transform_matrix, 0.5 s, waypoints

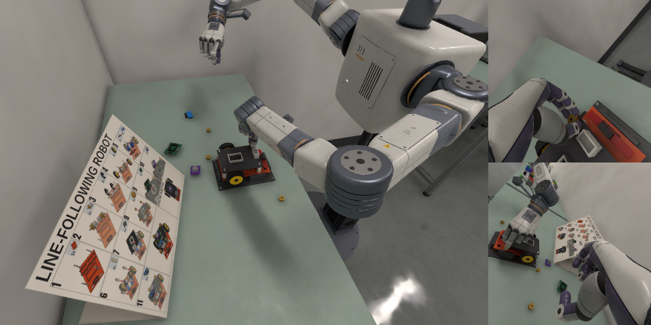R 516 -282 258, 13 32 -94, 35 87 34, 27, tips 17 18 106, 16 76 107, 6 44 74, -10 40 66, -22 39 59. L 437 -41 86, 0 0 -100, 30 95 1, 9, tips 17 -33 124, 24 -56 125, 6 -59 125, -10 -43 56, -22 -42 51. Base. Camera 646 549 657, -20 -65 -73, -97 25 4
right matrix: -0.928 0.349 0.126 0.516 0.372 0.873 0.317 -0.282 0.001 0.342 -0.940 0.258; gripper: 0.027; thumb: 0.017 0.018 0.106; index: 0.016 0.076 0.107; middle: 0.006 0.044 0.074; ring: -0.010 0.040 0.066; little: -0.022 0.039 0.059
left matrix: -0.952 0.305 0.005 0.437 0.305 0.952 0.004 -0.041 -0.003 0.005 -1.000 0.086; gripper: 0.009; thumb: 0.017 -0.033 0.124; index: 0.024 -0.056 0.125; middle: 0.006 -0.059 0.125; ring: -0.010 -0.043 0.056; little: -0.022 -0.042 0.051
base: 0.000 0.000 0.000

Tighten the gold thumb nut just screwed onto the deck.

right matrix: -0.928 0.350 0.126 0.516 0.371 0.872 0.319 -0.283 0.002 0.343 -0.939 0.257; ring: -0.010 0.040 0.065; little: -0.021 0.039 0.059
left matrix: -0.123 0.992 0.002 0.437 0.992 0.123 0.001 -0.042 0.001 0.002 -1.000 0.086; gripper: 0.000; thumb: 0.013 -0.049 0.118; index: 0.023 -0.051 0.123; middle: 0.006 -0.052 0.122; ring: -0.011 -0.043 0.056; little: -0.021 -0.041 0.052
